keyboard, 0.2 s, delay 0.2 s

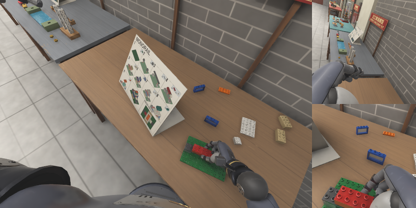R 207 626 189, -46 86 21, 42 0 91, 15, tips 16 26 124, 15 66 125, 6 45 63, -10 43 56, -22 42 51. L -278 120 370, 54 56 63, 72 8 -69, 96, tips 15 12 123, 21 -106 124, 4 -106 125, -13 -107 122, -28 -104 102. Base. Head 13 55. Camera 680, 0 82 57, 100 0 0

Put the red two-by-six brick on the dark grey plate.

R> f2 x15 thumb 2 13 -8 index 3 -12 -10
